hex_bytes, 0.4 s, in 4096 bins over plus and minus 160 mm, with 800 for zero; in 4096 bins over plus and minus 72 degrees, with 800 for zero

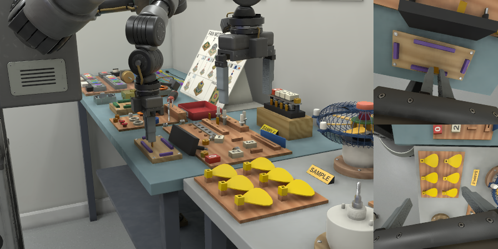R 116 201 901, 0 100 0, 81 0 58, 110. L -111 375 1167, 0 100 0, 37 0 -93, 11. Base. Camera 1274, -1 28 96, 100 3 0

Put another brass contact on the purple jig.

8008008008008008000007F7806844800800800FFF800800800
